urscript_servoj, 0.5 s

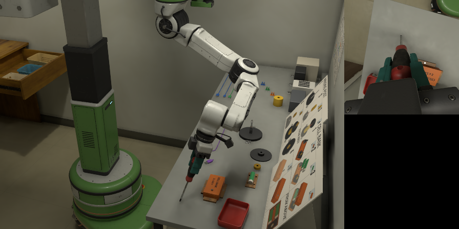R joints 13 67 89 82 -81 -80 64, 538 -463 159, -26 -11 -96, -37 93 0, 32. Torso joints 533. Base. Camera 774 -1530 1008, -24 83 -50, 96 28 -1
servoj([0.2292, 1.1680, 1.5602, 1.4278, -1.4220, -1.3949, 1.1215])
rq_move(169)
set_torso([0.533])
set_base([0.000, 0.000, 0.0000])

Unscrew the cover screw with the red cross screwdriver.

servoj([0.2061, 1.2745, 1.5543, 1.5048, -1.4493, -1.4590, 1.2174])
rq_move(196)
